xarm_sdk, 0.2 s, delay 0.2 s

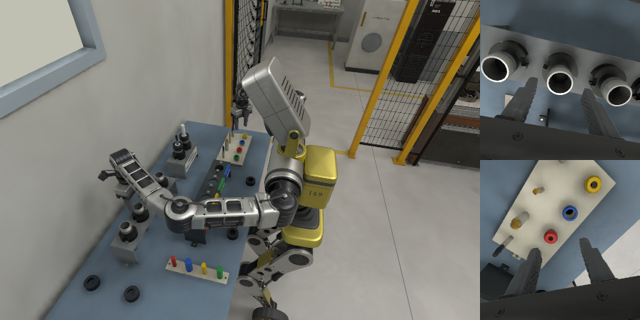R 308 -440 169, 0 0 -100, -65 -76 0, 51. L 579 196 195, 0 0 -100, -2 -100 0, 58. Base. Camera 84 749 980, 14 -74 -66, -98 -21 3
right.set_servo_cartesian([307.8, -440.3, 169.5, -180.0, 0.4, -40.3])
right.set_gripper_position(392)
left.set_servo_cartesian([579.3, 195.9, 195.4, -179.8, -0.1, -1.0])
left.set_gripper_position(448)
base.move(0.0, 0.0, 0.0)

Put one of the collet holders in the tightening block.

right.set_servo_cartesian([302.3, -516.9, 105.9, -179.8, 0.2, -47.4])
left.set_servo_cartesian([579.2, 195.9, 195.0, -179.8, -0.1, -1.0])
base.move(-0.2, -0.1, 0.0)
